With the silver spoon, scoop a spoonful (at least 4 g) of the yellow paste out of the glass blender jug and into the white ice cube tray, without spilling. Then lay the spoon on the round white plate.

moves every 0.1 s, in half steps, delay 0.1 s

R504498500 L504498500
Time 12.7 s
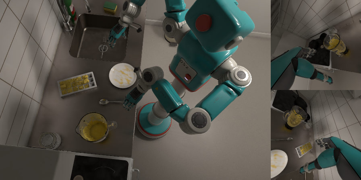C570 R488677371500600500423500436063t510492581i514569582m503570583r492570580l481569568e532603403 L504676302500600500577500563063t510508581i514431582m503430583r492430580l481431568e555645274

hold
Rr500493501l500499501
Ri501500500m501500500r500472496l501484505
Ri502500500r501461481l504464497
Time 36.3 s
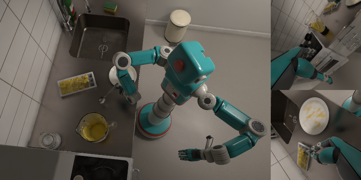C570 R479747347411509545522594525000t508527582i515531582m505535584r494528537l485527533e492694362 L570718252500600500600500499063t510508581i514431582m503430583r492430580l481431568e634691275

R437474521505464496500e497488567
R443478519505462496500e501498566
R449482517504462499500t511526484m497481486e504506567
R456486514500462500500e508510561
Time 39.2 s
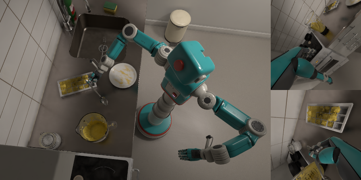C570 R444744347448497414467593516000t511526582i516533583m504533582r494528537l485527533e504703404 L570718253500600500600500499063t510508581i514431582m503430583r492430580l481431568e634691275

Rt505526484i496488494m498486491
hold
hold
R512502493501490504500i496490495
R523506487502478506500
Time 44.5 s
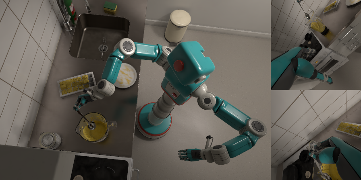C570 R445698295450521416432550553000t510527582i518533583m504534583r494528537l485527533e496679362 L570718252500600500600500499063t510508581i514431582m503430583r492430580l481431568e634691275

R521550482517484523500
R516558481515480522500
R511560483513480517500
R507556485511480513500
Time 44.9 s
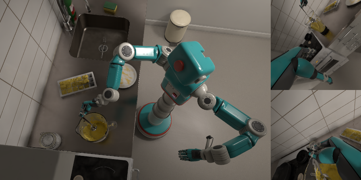C570 R449709290457524413418531549000t511527582i518533583m504533583r494528537l485527533e494684360 L570718252500600500600500499063t510508581i514431582m503430583r492430580l481431568e634691275

R501546485512482508500
R495536487512486504500
R494532485513490501500
R494530483515492501500
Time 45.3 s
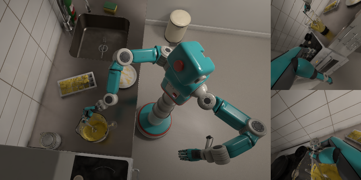C570 R449718286465529411412523542000t511527582i518533583m504533583r494528537l485527533e494688357 L570718252500600500600500499063t510508581i514431582m503430583r492430580l481431568e634691275

R495528481516494503500
R495528481517498505500
R496526482515500505500i494490495
R497524486512500504500
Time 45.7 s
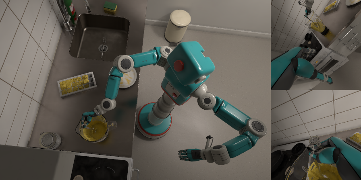C570 R448725281468539414410516540000t511527582i518533583m504533583r494528537l485528533e495691350 L570718252500600500600500499063t510508581i514431582m503430583r492430580l481431568e635691275

R500514494507500502500
hold
hold
hold
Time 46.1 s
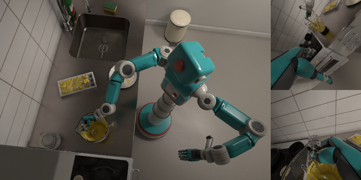C570 R447729279468544416410512541000t511527582i518533583m504533583r494528537l485528533e496694346 L570718252500600500600500499063t510508581i514431582m503430583r492430580l481431568e635691275

hold
R504506499506496500500
R506516493515490499500e504516488
R508518493516488496500e503520490
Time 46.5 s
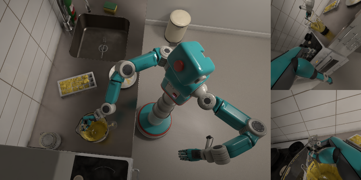C570 R448729279468545416409512540000t511527582i518533583m504533583r494528537l485528533e497694346 L570718252500600500600500499063t510508581i514431582m503430583r492430580l481431568e635691275

R508518497515490494500t506526484i494488494e502518489
R506516500506496487500
R504514500499500481500
R504512499499504479500i496486494m498485490
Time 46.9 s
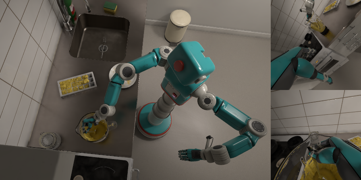C570 R449734277477554419408515536000t511527582i515534583m504533583r494528537l485528533e497697344 L570718252500600500600500499063t510508581i514431582m503430583r492430580l481431568e635691275

R506512498502506482500
R506512498504506488500t504526485i496485493m498487491
R506512500505506490500
R508512499505506492500
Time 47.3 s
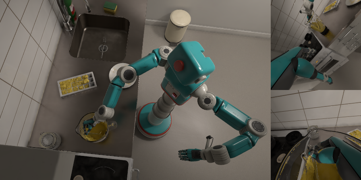C570 R449737275481558421412524540000t512526582i516533583m504532583r494528537l485528533e499700340 L570718252500600500600500499063t510508581i514431582m503430583r492430580l481431568e635691275

R507510502505506492500t503527484i495487494m498487491
R506508504
Ri496489495
hold
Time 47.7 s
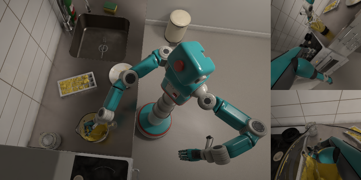C570 R450739274481562424414528543000t511526582i517533583m504532583r494528537l485528533e501701338 L570718252500600500600500499063t510508581i514431582m503430583r492430580l481431568e635691275

hold
hold
Ri497488494
R505496507
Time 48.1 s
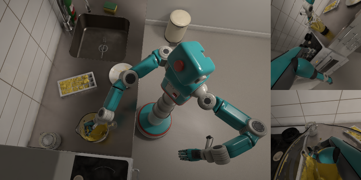C570 R450739274481562423414527543000t511526582i515533583m504532583r494528537l485528533e501701338 L570718252500600500600500499063t510508581i514431582m503430583r492430580l481431568e635691275

hold
hold
R505498507
hold
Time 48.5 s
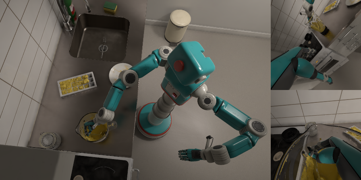C570 R450739274481561423414527543000t511526582i515533583m504532583r494528537l485528533e501701338 L570718252500600500600500499063t510508581i514431582m503430583r492430580l481431568e635691275

hold
R502492510496498500500 L480496503501502504500
R500484513492498501500 L458492503505504507500
R497482516490496502500 L442488500506504511500
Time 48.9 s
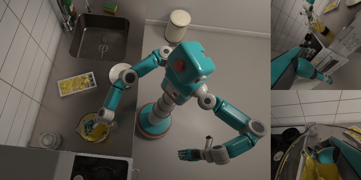C570 R450738275482560422414528542000t511526582i515533583m504532583r494528537l485528533e499700340 L567718252498600501600502498063t510508581i514431582m503430583r492430580l481431568e632693272

R497482516488496502500 L436488500507504512500
R500482517488498502500 L434488501507504512500
R504480516488498502500 L436488500507506512500
R507480519488498502500 L436486500507506512500
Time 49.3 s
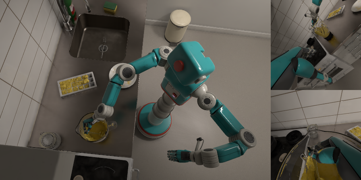C570 R449735277482554418412530538000t511526582i515533583m504532583r494528537l485528533e497697344 L555716252491599506599509496063t510508581i514431582m503430583r492430580l481431568e624699265

R510478522486500503500 L435486503507504512500
R508478523486502503500t503527484i497489495 L435488503507504512500
R504474522487504500500 L436488500507504512500
R496466523487508494500 L436488500507504512500
